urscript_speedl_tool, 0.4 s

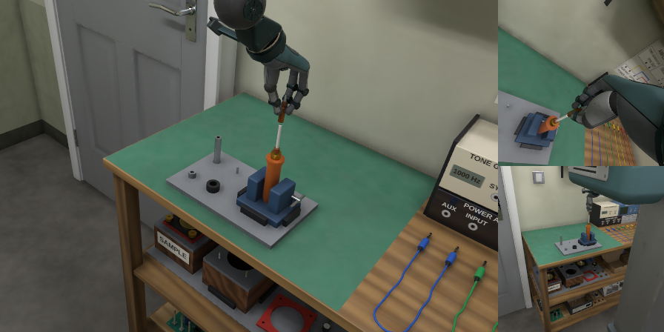R 100 392 746, 4 100 0, 83 -4 55, 3, tips 16 37 124, 24 55 125, 7 54 125. Camera 650, 5 58 81, 100 -9 0

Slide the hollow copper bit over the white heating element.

speedl(in_tool([0.000, -0.001, 0.026, -0.07, -0.05, -0.06]), a=5)
rq_move(255)
set_thumb([0.000, 0.000, 0.000])
set_index([0.000, 0.000, 0.000])
set_middle([0.000, 0.000, 0.000])
